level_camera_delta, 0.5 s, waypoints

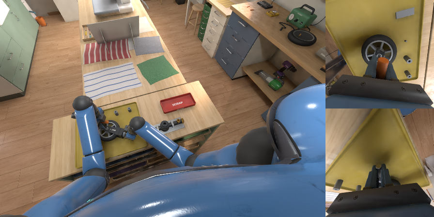R -203 803 293, -37 92 10, -22 1 -97, 13. L -346 725 325, 0 100 0, 10 0 100, 21. Base. Camera 840, 0 86 52, 100 0 0

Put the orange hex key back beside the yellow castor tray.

R499500501500499500487 L500492498502483500479 B500500500
